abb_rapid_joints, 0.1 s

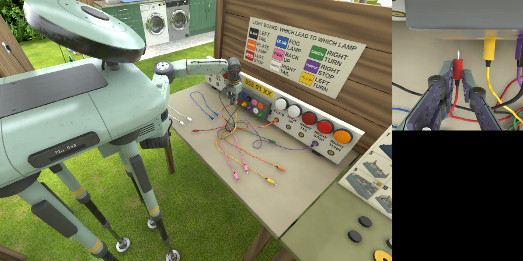R joints -59 106 90 92 -100 -81 -34, 800 111 896, 18 1 -98, 0 -100 -1, 13. Torso joints 612. Base. Camera 44 -544 1559, 43 60 -68, 81 -59 -1
MoveAbsJ [-58.8,105.9,89.6,92.0,-99.8,-81.3,-33.7], vmax, fine, tool0;
g_MoveTo 12.7;
Set_torso [611.8];
Set_base [0.0,0.0,0.0];

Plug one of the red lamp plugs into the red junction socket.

MoveAbsJ [-58.8,105.6,89.6,91.5,-99.6,-81.1,-33.8], vmax, fine, tool0;
g_MoveTo 0.0;
